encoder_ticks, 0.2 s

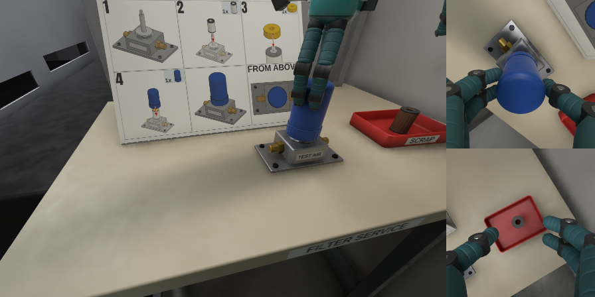R joints 67 77 -41 98 -107 87 -40, 553 -394 202, 38 -11 -92, -28 -96 1, 52, tips 0 -35 145, 12 34 147, -12 34 146. L joints 102 5 -71 52 86 -90 -145, 488 -137 120, 0 0 -100, 85 -53 0, 44, tips 0 32 145, 12 -28 146, -12 -29 146. Torso joints 472. Base. Head 0 35. Camera 195 0 220, 82 0 -58, 0 -100 0
2811,2930,1586,3162,826,3039,1594,52,0,-35,145,12,34,147,-12,34,146,3210,2108,1245,2636,3028,1019,394,44,0,32,145,12,-28,146,-12,-29,146,472,0,0,2048,2048,2451

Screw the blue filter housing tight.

2811,2929,1586,3162,826,3039,1594,52,0,-35,145,12,34,147,-12,34,146,3209,2107,1249,2633,3024,1017,194,29,0,27,144,12,-24,145,-12,-24,146,472,0,0,2048,2047,2450
